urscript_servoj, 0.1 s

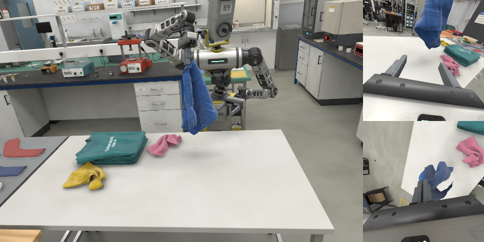R joints 132 29 -98 81 102 -92 108, 519 -138 1303, 47 -1 -88, -75 -54 -39, 2. L joints -23 26 -32 140 -6 -27 14, 338 37 979, 80 -57 -17, -58 -81 0, 82. Torso joints 454. Base. Camera 1708 -7 1571, -90 -14 -42, -11 99 -8
servoj([2.3058, 0.4998, -1.7106, 1.4051, 1.7787, -1.5976, 1.8919]) # right
rq_move(249) # right
servoj([-0.3946, 0.4561, -0.5616, 2.4452, -0.1114, -0.4780, 0.2514]) # left
rq_move(65) # left
set_torso([0.454])
set_base([0.000, 0.000, 0.0000])

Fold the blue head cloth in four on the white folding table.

servoj([2.3027, 0.4930, -1.7111, 1.3864, 1.7809, -1.5965, 1.9700]) # right
rq_move(248) # right
servoj([-0.4287, 0.4146, -0.5623, 2.4446, -0.1792, -0.4674, 0.2637]) # left
